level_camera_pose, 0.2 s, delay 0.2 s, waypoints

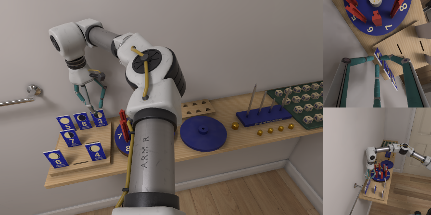R -296 477 595, -2 99 10, -76 5 -65, 25, tips 0 -18 200, 16 9 200, -16 9 199. Base. Camera 592, -4 64 77, 100 7 0
R426619399498599510424505435025t500500500i500500500m500500500 B500500500

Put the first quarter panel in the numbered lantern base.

R426622399498599510424505435009t500509500i492495500m506497500
